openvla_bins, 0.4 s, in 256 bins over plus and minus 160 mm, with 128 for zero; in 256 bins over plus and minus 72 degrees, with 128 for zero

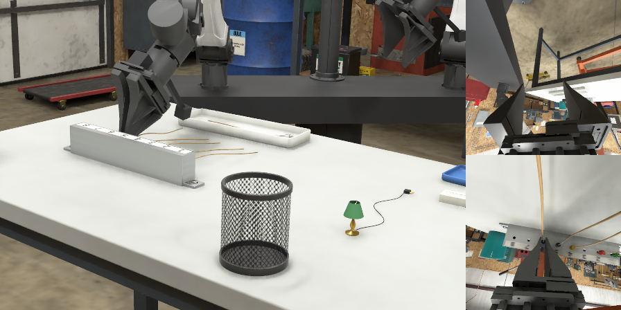R -176 -28 1285, -53 77 -36, 79 29 -54, 8. L 350 -209 1657, -64 76 12, 33 41 -85, 75. Camera 389, 3 -95 -30

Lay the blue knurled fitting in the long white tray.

131 127 129 161 118 170 9 128 128 128 128 128 128 255
